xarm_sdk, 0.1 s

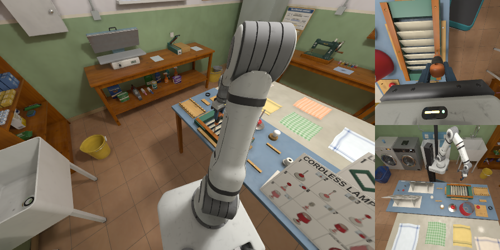R 458 -226 233, 0 0 -100, -33 94 0, 31. Base. Camera -2 125 772, 63 -21 -75, -32 -95 0
arm.set_servo_cartesian([457.9, -226.5, 232.7, 179.9, -0.1, -160.8])
arm.set_gripper_position(240)
base.move(0.0, 0.0, 0.0)

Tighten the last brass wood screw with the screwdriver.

arm.set_servo_cartesian([459.0, -226.8, 232.5, 179.9, -0.1, -131.8])
arm.set_gripper_position(7)
base.move(-0.1, 0.0, 0.0)
